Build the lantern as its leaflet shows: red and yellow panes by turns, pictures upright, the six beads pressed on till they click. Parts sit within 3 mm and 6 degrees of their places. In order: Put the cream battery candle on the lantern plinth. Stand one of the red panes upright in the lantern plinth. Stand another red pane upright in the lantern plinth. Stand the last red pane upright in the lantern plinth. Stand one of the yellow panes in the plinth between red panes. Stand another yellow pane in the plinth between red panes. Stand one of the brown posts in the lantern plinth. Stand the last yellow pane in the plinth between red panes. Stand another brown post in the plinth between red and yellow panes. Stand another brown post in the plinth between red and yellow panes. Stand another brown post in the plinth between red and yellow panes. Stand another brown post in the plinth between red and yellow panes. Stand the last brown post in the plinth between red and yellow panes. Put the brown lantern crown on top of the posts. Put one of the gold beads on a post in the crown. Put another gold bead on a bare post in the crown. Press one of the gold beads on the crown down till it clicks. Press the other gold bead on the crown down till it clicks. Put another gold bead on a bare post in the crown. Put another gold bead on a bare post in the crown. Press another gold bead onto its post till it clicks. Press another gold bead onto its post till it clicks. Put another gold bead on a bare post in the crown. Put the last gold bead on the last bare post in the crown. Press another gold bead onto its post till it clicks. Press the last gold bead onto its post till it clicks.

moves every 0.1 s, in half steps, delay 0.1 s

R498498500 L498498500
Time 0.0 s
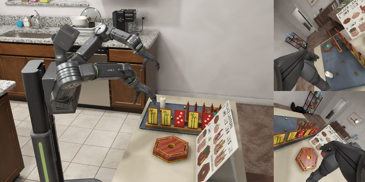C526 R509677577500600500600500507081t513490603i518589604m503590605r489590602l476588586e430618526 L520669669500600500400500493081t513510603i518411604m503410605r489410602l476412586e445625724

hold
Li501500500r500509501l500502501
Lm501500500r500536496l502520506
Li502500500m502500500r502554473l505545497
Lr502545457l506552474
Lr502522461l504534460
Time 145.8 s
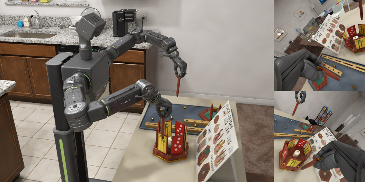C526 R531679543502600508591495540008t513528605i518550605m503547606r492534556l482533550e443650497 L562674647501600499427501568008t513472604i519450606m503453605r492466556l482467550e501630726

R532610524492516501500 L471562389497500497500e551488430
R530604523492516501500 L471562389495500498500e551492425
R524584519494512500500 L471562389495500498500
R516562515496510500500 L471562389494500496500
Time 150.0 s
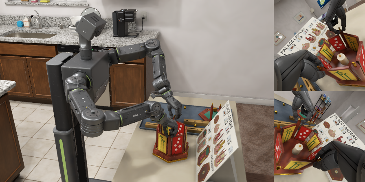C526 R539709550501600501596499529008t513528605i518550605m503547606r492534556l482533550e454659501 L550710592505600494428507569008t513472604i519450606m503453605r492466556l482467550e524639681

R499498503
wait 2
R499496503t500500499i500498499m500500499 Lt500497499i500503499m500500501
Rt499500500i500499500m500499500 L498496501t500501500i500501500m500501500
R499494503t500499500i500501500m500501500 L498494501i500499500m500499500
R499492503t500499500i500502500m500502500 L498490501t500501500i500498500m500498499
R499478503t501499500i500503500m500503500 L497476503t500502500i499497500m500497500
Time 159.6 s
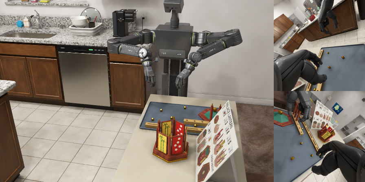C526 R524699681500600500527500404031t512517605i520561605m505561605r492534556l482533550e458655754 L571699671500600500582500558030t513482604i520439605m505439605r492466556l482467550e655631711

hold
B500502500
B500501500
B500502500
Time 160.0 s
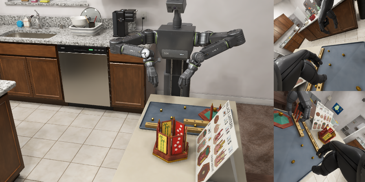C526 R527699680500600500527500404031t512517605i520561605m505561605r492534556l482533550e463655752 L573699670500600500582500558030t513482604i520439605m505439605r492466556l482467550e660631709

B500503500
B500504500
B500505500
B500506500
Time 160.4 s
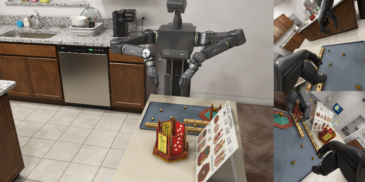C526 R529699679500600500527500404031t512517605i520561605m505561605r492534556l482533550e465655752 L576699670500600500582500558030t513482604i520439605m505439605r492466556l482467550e661631709

B500507500
B500507500
B500508500
B501509500
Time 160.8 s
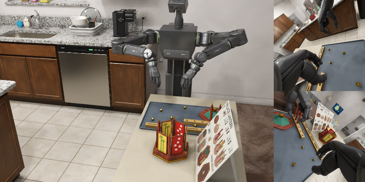C526 R531699679500600500527500404031t512517605i520561605m505561605r492534556l482533550e467655751 L578699669500600500582500558030t513482604i520439605m505439605r492466556l482467550e663631708

B501509500
B500509500
B500510500
B500511500
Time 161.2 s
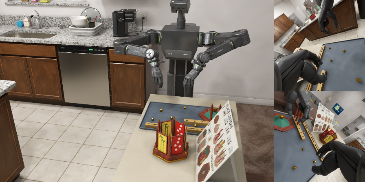C526 R535699677500600500527500404031t512517605i520561605m505561605r492534556l482533550e472655749 L582699668500600500582500558030t513482604i520439605m505439605r492466556l482467550e668631707

B501511500
B501511500
B500511500
B500511500
